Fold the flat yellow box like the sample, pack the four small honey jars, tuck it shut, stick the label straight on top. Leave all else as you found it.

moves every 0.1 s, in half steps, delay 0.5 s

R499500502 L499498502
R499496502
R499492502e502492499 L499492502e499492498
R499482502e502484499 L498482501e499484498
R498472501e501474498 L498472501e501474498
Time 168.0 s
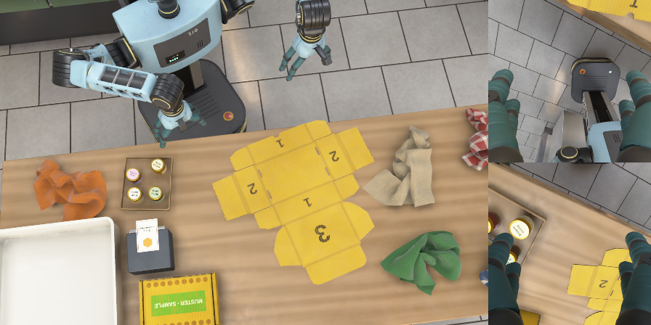C571 R451810389500600500586500552112t519434631i519566631m481566631r481434631e382775417 L540800436500600500414500448112t519566631i519434631m481434631r481566631e527774506

R498464501e501464498 L499462502e501464498
R498454501e502454499 L499454502e501454498
R499444502e502448499 L499444502e499448496
R499436502e504444501 L499436502e498444494
R499432502e506442500 L499432502e498444492
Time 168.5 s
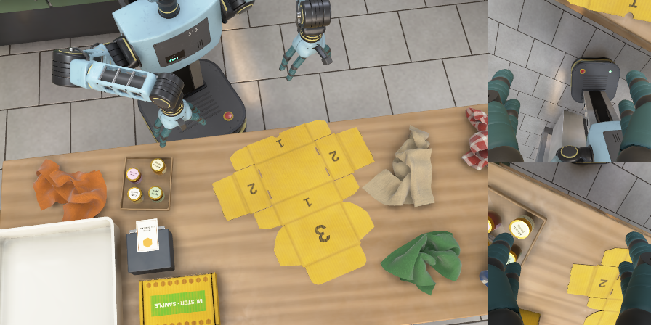C571 R451808389500600500586500552112t519434631i519566631m481566631r481434631e382772417 L540798436500600500414500448112t519566631i519434631m481434631r481566631e527772506

R499434502e506442500 L498434501e498444492
R499438502e504444499 L498440501e498444494
R499442502e502444499 L498442501e499444496
R498444501e502444499 L499444502e499444498
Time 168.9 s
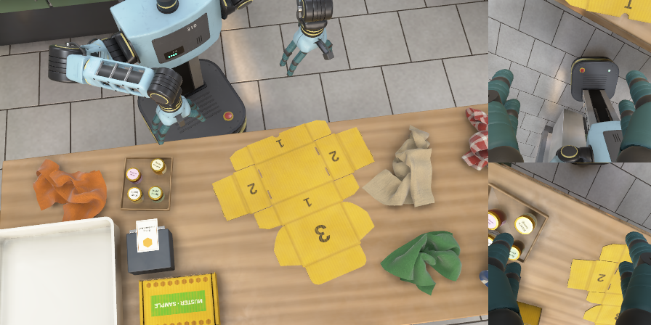C571 R451800389500600500586500552112t519434631i519566631m481566631r481434631e382765417 L540791436500600500414500448112t519566631i519434631m481434631r481566631e526764506

R498442501e502444499 L499442502e499444498
R499444502e501444498 L499444502e501444498
R499442502e501444498 L499442502e501444498
R499442502e502444499 L499440502e501444496
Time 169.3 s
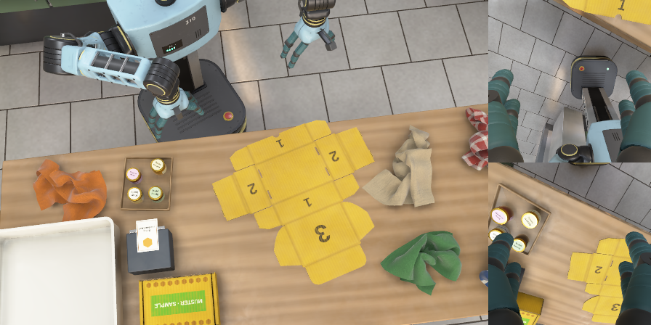C571 R451790389500600500586500552112t519434631i519566631m481566631r481434631e383755418 L540780436500600500414500448112t519566631i519434631m481434631r481566631e526755505

R499442502e502444499 L499442502e499444496
R499444502e502444499 L498444501e499444498
R499442502e502444499 L498442501e499444498
R498444501e501444498 L497444503e501444498
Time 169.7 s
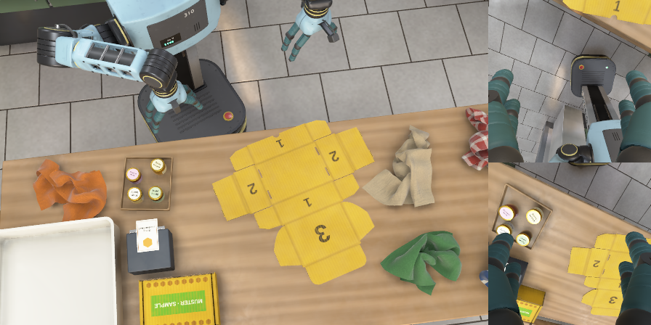C571 R451781389500600500586500552112t519434631i519566631m481566631r481434631e383746418 L540771436500600500414500448112t519566631i519434631m481434631r481566631e526745505

R498444501e501444498 L499444502e501444498
R498442501e501444498 L499442502e501444498
R499440502e502442499 L499440502e499444496
R499442502e502444499 L499442502e499444498
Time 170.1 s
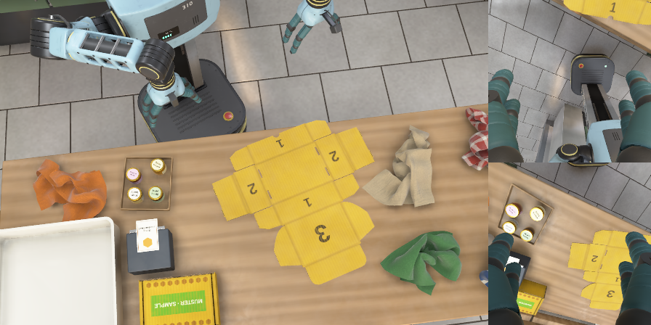C571 R451772389500600500586500552112t519434631i519566631m481566631r481434631e383737418 L540762436500600500414500448112t519566631i519434631m481434631r481566631e526736505

R499446502e502444499 L497446503e501444498
R499444502e501444498 L499444502e501444498
R499440502e502444499 L499440502e501444496
R499442502e502444499 L498442501e501444496
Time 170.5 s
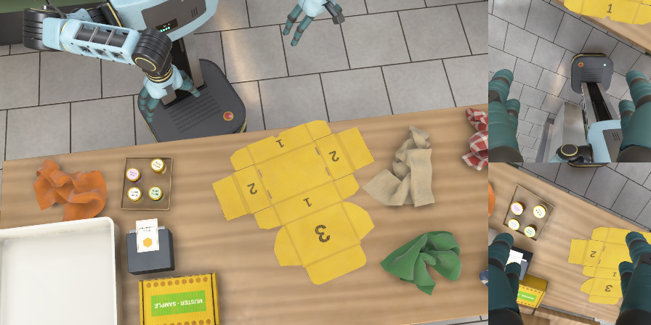C571 R451763389500600500586500552112t519434631i519566631m481566631r481434631e383728417 L540753436500600500414500448112t519566631i519434631m481434631r481566631e526727505

R499442502e502444499 L498442501e499444496
R499442502e502444499 L499442502e499444496
R499444502e501444498 L499444502e499444498
R499444502e501444498 L497444503e501444498
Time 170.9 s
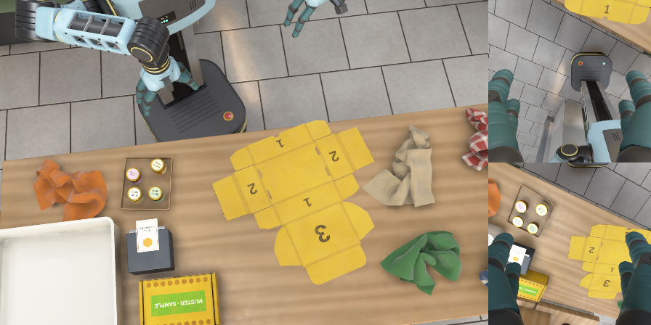C571 R451754389500600500586500552112t519434631i519566631m481566631r481434631e383719418 L540744436500600500414500448112t519566631i519434631m481434631r481566631e526718505

R498442501e502444499 L497442503e501444498
R498442501e502444499 L499442502e501444496
R497444503e502444499 L499444502e499444498
R497450503e499446498 L499448502e502446499
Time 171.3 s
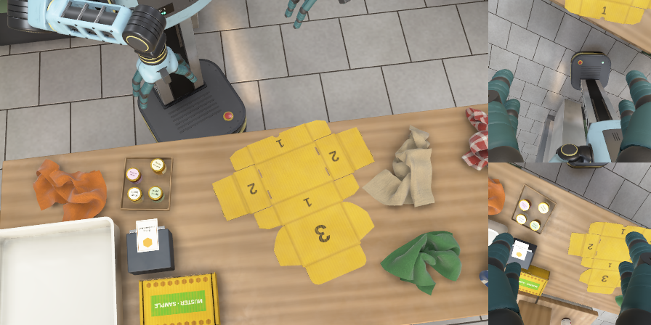C571 R451744389500600500586500552112t519434631i519566631m481566631r481434631e383710418 L540735436500600500414500448112t519566631i519434631m481434631r481566631e526709505

R499456502e497448497 L497456503e503446503
R499466502e499458496 L499466502e502458501
R499476502e501472498 L499476502e502472499
hold
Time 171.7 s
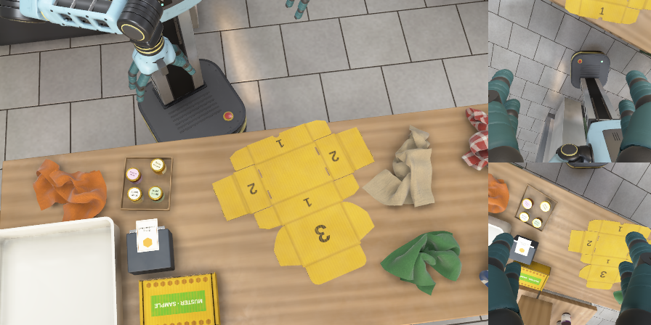C571 R451735389500600500586500552112t519434631i519566631m481566631r481434631e383700418 L540726436500600500414500448112t519566631i519434631m481434631r481566631e526700505

hold
hold
hold
B501501499
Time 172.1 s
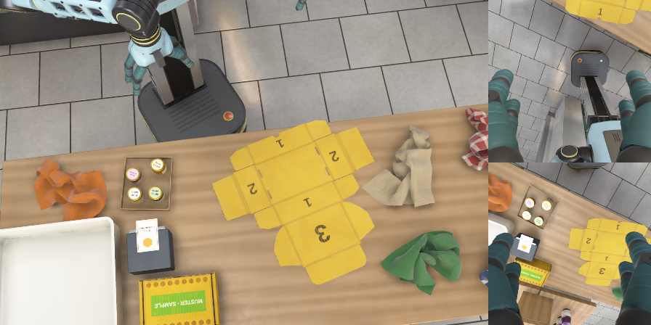C571 R451729389500600500586500552112t519434631i519566631m481566631r481434631e382693417 L540719436500600500414500448112t519566631i519434631m481434631r481566631e527692506

B506505496
B514513489
B523522481
B532529475
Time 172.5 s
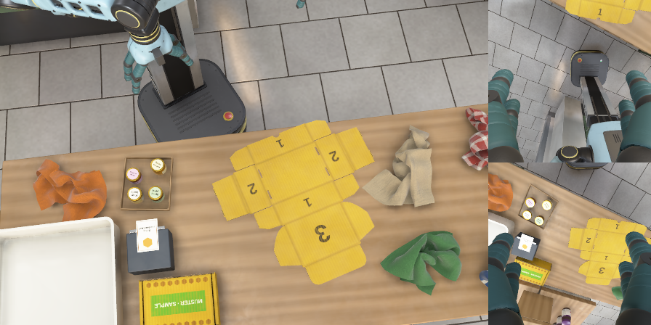C571 R451728389500600500586500552112t519434631i519566631m481566631r481434631e382693417 L540718436500600500414500448112t519566631i519434631m481434631r481566631e527692506

B539534470
B544538466
L499500498 B547541464
B547541464
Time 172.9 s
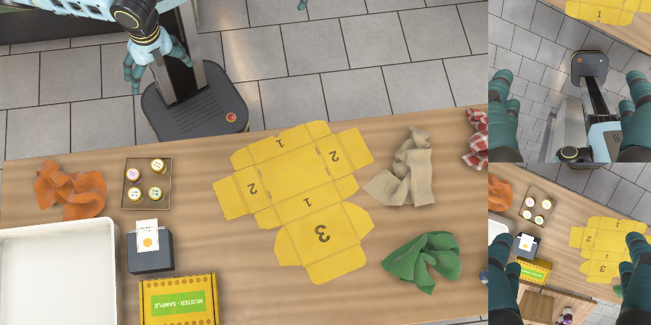C571 R452727387500600500587500549112t519434631i519566631m481566631r481434631e387693417 L543717431501600500413501451112t519566631i519434631m481434631r481566631e534692501

B545540465
B541536467
B536532472
B528525478
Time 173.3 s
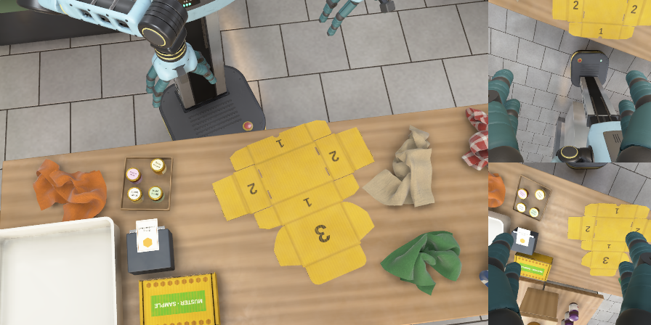C571 R467728376500600500592500540112t519434631i519566631m481566631r481434631e402693413 L561718411500600500408500460112t519566631i519434631m481434631r481566631e557692482

B520518484
B511510491
hold
hold
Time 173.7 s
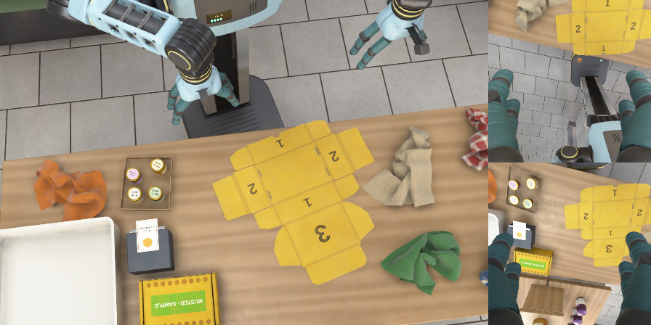C571 R478728366500600500595500531112t519434631i519566631m481566631r481434631e417693409 L575718391500600500405500469112t519566631i519434631m481434631r481566631e578692462

hold
hold
hold
hold
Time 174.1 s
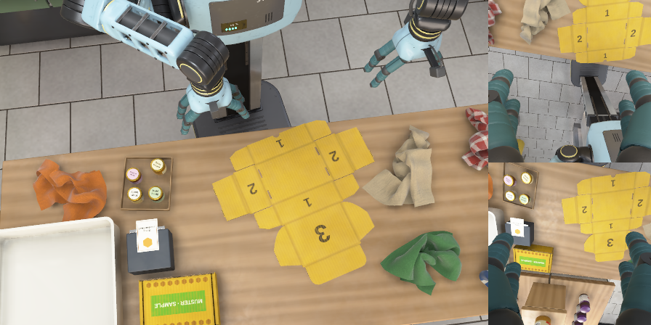C571 R481728362500600500596500527112t519434631i519566631m481566631r481434631e420692408 L579718384500600500404500473112t519566631i519434631m481434631r481566631e584692456

hold
hold
hold
R499500504
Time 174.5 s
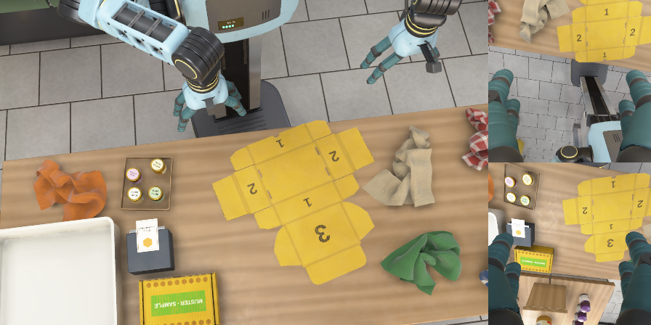C571 R480728362500600500596500527112t519434631i519566631m481566631r481434631e421693407 L578718384500600500404500472112t519566631i519434631m481434631r481566631e584692455

R509510502503492495500
R528526502507482488500e502508487
R548546509512468478500e503512480
R572564519517454466500e502518472 L499500502
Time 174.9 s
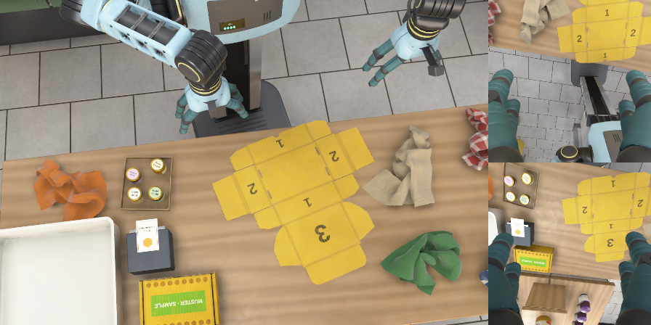C571 R480728362500600500596500528112t519434631i519566631m481566631r481434631e421693407 L578718384500600500404500472112t519566631i519434631m481434631r481566631e584692455

R594580531521442450500e500526465
R614590542525436435500e497536455
R630594552525434420500e496544449
R640592557521440407500e495554445
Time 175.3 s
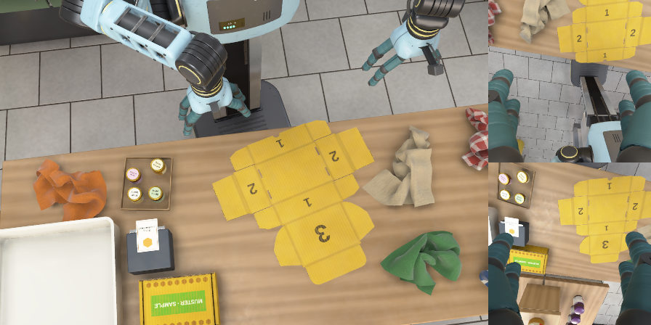C571 R484731362505600504593494535112t519434631i519566631m481566631r481434631e421693406 L578718384500600500404500472112t519566631i519434631m481434631r481566631e584692455

R644586558515452396500e493562442
R640580551508472391500e489570441
R627580536500496394500e487578441
R607588511490520407500e486586444
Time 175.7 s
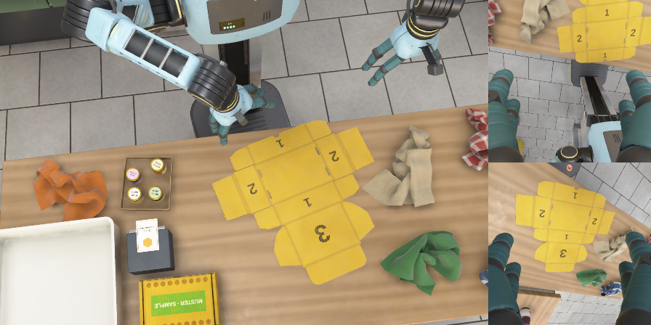C571 R501745368531593522570462561112t519434631i519566631m481566631r481434631e421698400 L578718384500600500404500472112t519566631i519434631m481434631r481566631e584692455

R580602483482544430500e485592448
R554620455474562460500e488596451
R526634432470574490500e490600457
R501642416472580519500e500598463
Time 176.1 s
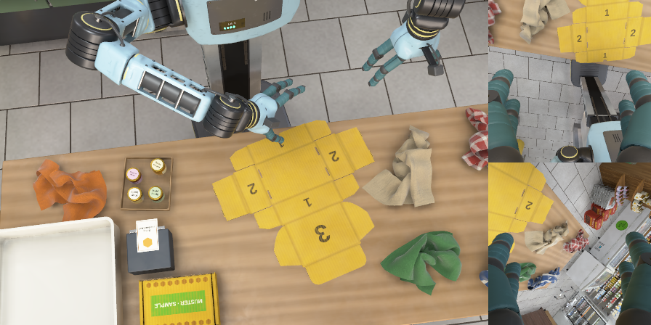C571 R526758377569561539523431568112t519434631i519566631m481566631r481434631e421708391 L578718384500600500404500472112t519566631i519434631m481434631r481566631e584692455

R477636407478580538500e501598468
R452634408488576558500e505596474
R429630421500568571500e510596478
R412618442512558576500e512590484
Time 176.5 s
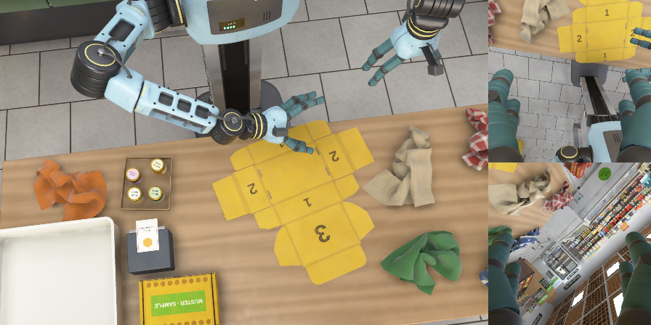C571 R538775371591540511521433571112t519434631i519566631m481566631r481434631e419722383 L578718384500600500404500472112t519566631i519434631m481434631r481566631e584692455

R401606468523546579500e511586488
R393594498533534578500e513584494
R392582523540524574500e514578498
R398566542545514568500e511570501
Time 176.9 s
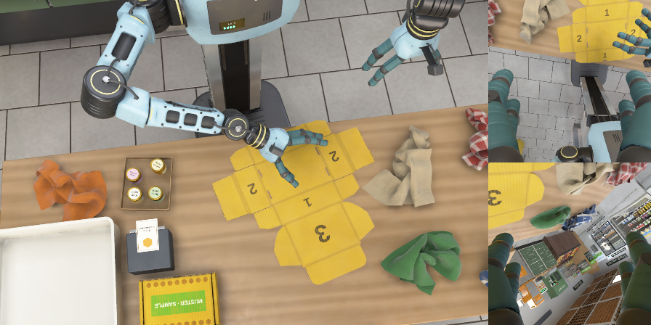C571 R533796355575559470563450559112t519434631i519566631m481566631r481434631e420738378 L578718384500600500404500472112t519566631i519434631m481434631r481566631e584692455

R407550552545506560500e513560502
R418536555544500550500e509550504
R432524551538496539500e506540505
R446514543532494530500e507532504
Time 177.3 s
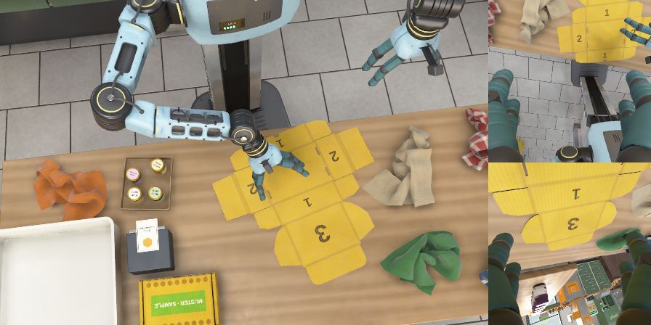C571 R516812351537587468590475536112t519434631i519566631m481566631r481434631e421751377 L578718384500600500404500472112t519566631i519434631m481434631r481566631e584692455

R463506530523496521500e505522503
R478502519
hold
R495500506503500503500
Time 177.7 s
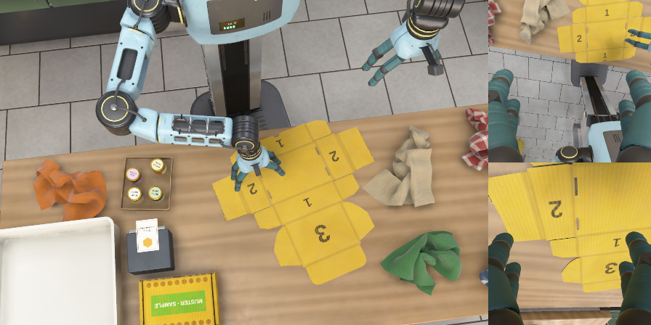C571 R502820360509599490595494531112t519434631i519566631m481566631r481434631e422759377 L578718384500600500404500472112t519566631i519434631m481434631r481566631e584692455

hold
hold
hold
hold
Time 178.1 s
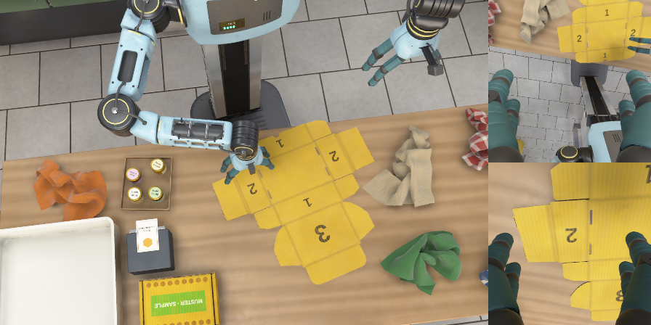C571 R498821363501600500594499533112t519434631i519566631m481566631r481434631e422762378 L578718384500600500404500472112t519566631i519434631m481434631r481566631e584692455

hold
R499498502
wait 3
L493506496499502502500
L479520485498506507500
L460540470498510515500
L439564453497516524500
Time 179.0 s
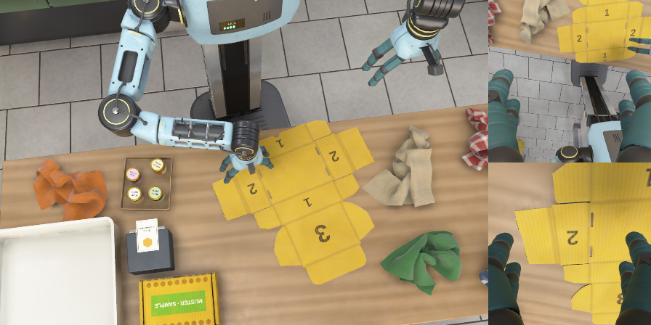C571 R497821364500600500594500533112t519434631i519566631m481566631r481434631e422762378 L578718384500600500404500472112t519566631i519434631m481434631r481566631e584692455

L418592440494518535500
L405620432491516546500e544556452
L401644431490508557500e557572452
R499498502 L402662437488498568500e569586457
L403674447491486576500e573598466
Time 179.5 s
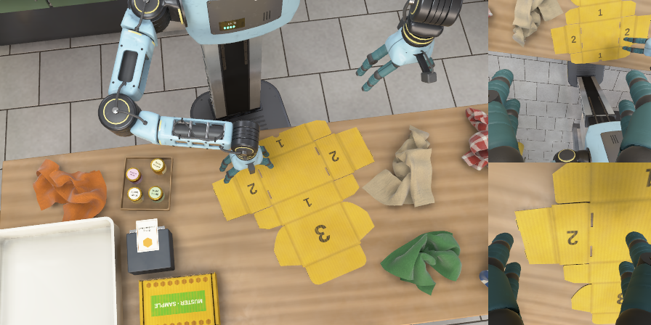C571 R497821364500600500594500533112t519434631i519566631m481566631r481434631e422762378 L573723380494600499403494477112t519566631i519434631m481434631r481566631e585694452

L405680459492472581500e577610478
L405680474495458585500
L413676488499442584500
L426668503507428581500
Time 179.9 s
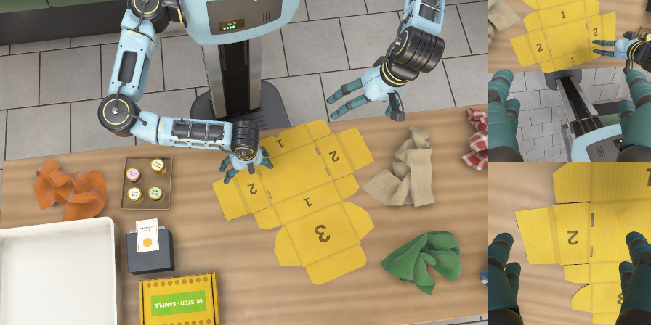C571 R497821364500600500594500533112t519434631i519566631m481566631r481434631e422762378 L557745368466594496407466484112t519566631i519434631m481434631r481566631e592703445

L447662518515414575500
L472650525524398568500
L503628512535382563500
L541594476548366559500
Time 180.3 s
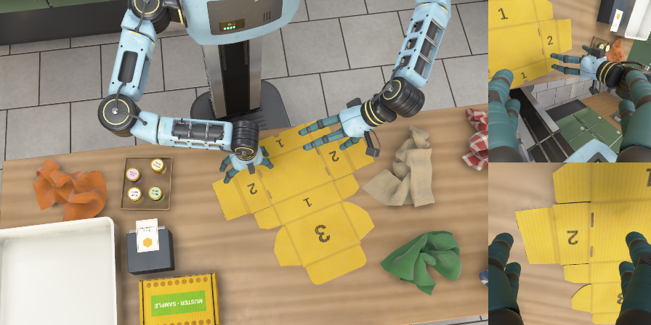C571 R497821364500600500594500533112t519434631i519566631m481566631r481434631e422762378 L541773362431570485435430471112t519566631i519434631m481434631r481566631e604721442

Re500500500 L580568439563352559500e509572518
L606558428575350557500e499556498
L614570448587356554500e491550484
L600586492596368549500e488546479
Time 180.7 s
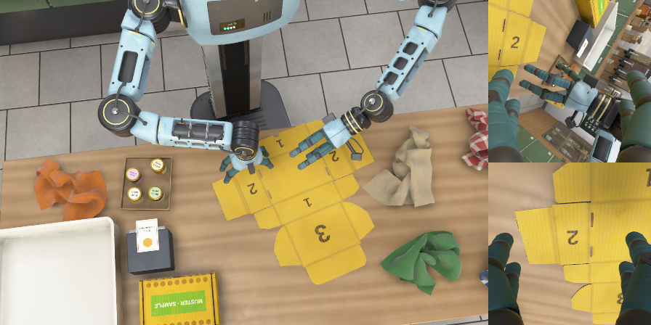C571 R497821364500600500594500533112t519434631i519566631m481566631r481434631e422762378 L534797363424544452490419443112t519566631i519434631m481434631r481566631e614742448

L576592538603380545500e488540479
L551586583607392540500e489536482
L533568613606404534500e490530486
L522542627600414527500e494522493
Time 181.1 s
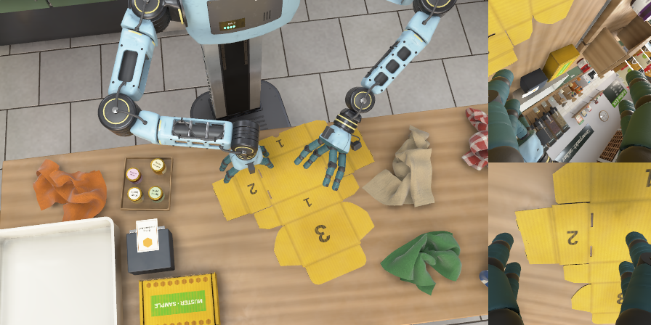C571 R497821364500600500594500533112t519434631i519566631m481566631r481434631e422762378 L549807351462549421563452439112t519566631i519434631m481434631r481566631e615752450

L520518627587424519500e498516501
L520498619574434510500e498510501
L520486605561446503500e501504504
L519480588549458498500e501504504
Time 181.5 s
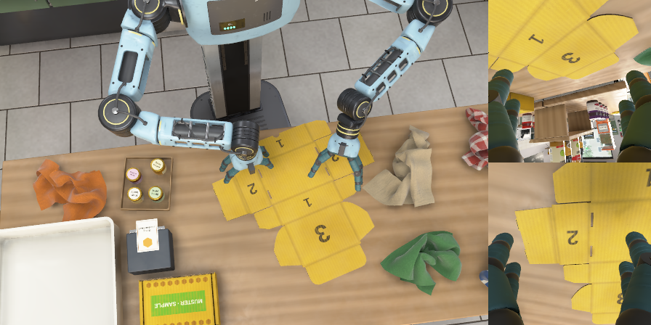C571 R497821364500600500594500533112t519434631i519566631m481566631r481434631e422762378 L561821360491583445597496478112t519566631i519434631m481434631r481566631e613758448

L516482568537468498500
L509486545526478497500
L505490526
L501494512
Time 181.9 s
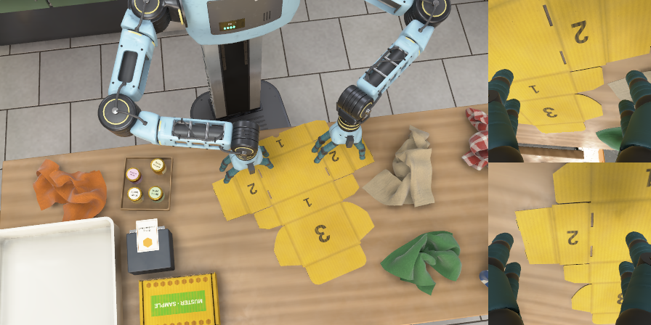C571 R497821364500600500594500533112t519434631i519566631m481566631r481434631e422762378 L564823380497598483598506518112t519566631i519434631m481434631r481566631e613760449

hold
hold
hold
hold
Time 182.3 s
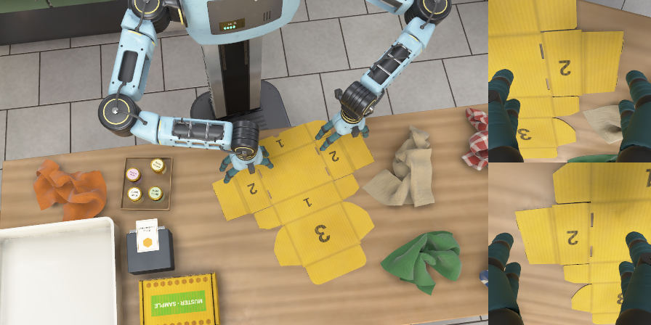C571 R497821364500600500594500533112t519434631i519566631m481566631r481434631e422762378 L567821389500600499595501532112t519566631i519434631m481434631r481566631e614760450

hold
L497498503
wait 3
R516538506 L479536492
R536576510 L457572479
R550606515 L441602469
R554614513 L438612466
R543604512 L447604474
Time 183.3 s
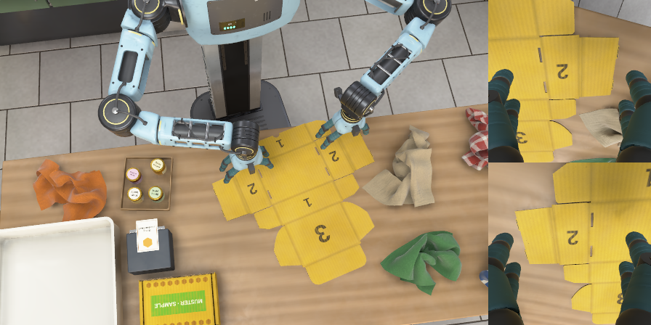C571 R497821364500600500594500533112t519434631i519566631m481566631r481434631e422762378 L567821389500600500594500533112t519566631i519434631m481434631r481566631e614760449

R531586512 L460588485
R515566510 L475570493
R506552507 L487554498
R501534502498500499500 L496536499
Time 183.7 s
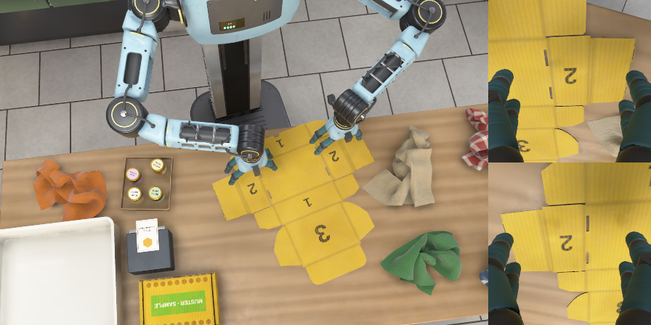C571 R503832365499600501595500533112t519434631i519566631m481566631r481434631e429769378 L561832386500600501594500533112t519566631i519434631m481434631r481566631e608766442

R498518501 L496518499
R486506496498502499500e491496498 L487508491498504501500
R472504491500506500500 L476506482500506500500
R461504486500508500500 L467506472500508500500
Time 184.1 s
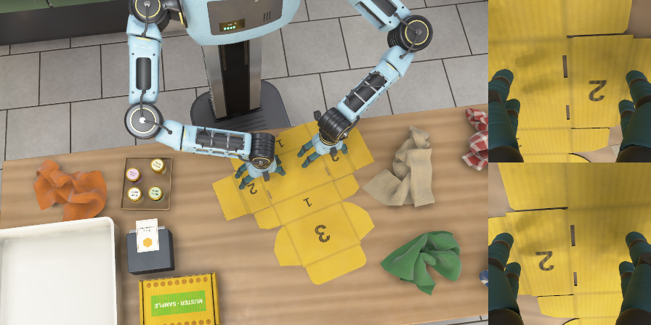C571 R508846366499600501595500533112t519434631i519566631m481566631r481434631e435775380 L555846383500600501594500533112t519566631i519434631m481434631r481566631e603772438

R456504484502510499500 L461506467500510500500t500498501r500498501
R453504482500510500500 L459506466500510500500r500497501
R453504482500510500500i500498501 L457506467500510500500t500497501
R454504484500510500500m500498501 L459506468500510500500i500499500m500499500r500496502
